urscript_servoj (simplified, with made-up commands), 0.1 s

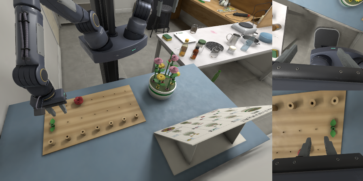R joints 40 34 2 80 -21 55 -13, 432 -530 100, -1 1 -100, -26 -96 -1, 35. L joints -32 -8 -6 110 -19 87 28, 296 192 351, 0 0 -100, 0 -100 0, 110. Torso joints 574. Camera 863 -456 632, -49 41 -76, 59 81 6
right: servoj([0.6995, 0.6011, 0.0430, 1.3970, -0.3622, 0.9606, -0.2183])
right: rq_move(174)
left: servoj([-0.5569, -0.1390, -0.1133, 1.9236, -0.3305, 1.5163, 0.4909])
left: rq_move(0)
set_torso([0.574])

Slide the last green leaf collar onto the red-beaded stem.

right: servoj([0.7813, 0.6725, 0.0425, 1.2952, -0.3432, 0.9611, -0.3172])
